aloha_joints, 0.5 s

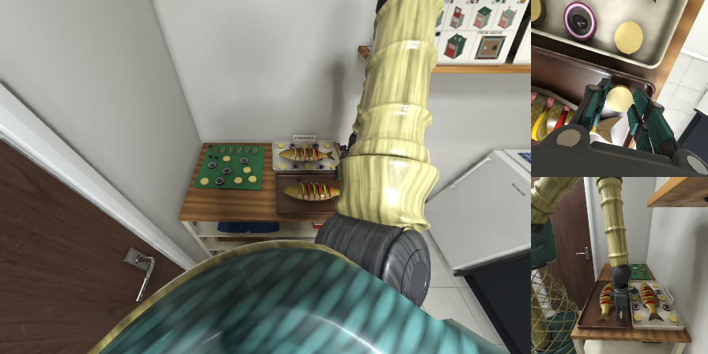R joints 139 45 -49 111 39 -15 -59, 322 -763 53, 1 0 -100, -65 -76 0, 41. Torso joints 826. Base. Head -40 50. Camera 109 -53 790, 49 -41 -77, -65 -76 0
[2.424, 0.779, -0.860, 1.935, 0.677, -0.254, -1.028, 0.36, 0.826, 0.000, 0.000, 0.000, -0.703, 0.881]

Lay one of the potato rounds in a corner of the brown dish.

[2.389, 0.822, -0.820, 1.908, 0.670, -0.228, -1.027, 0.35, 0.826, 0.000, 0.000, 0.000, -0.702, 0.881]
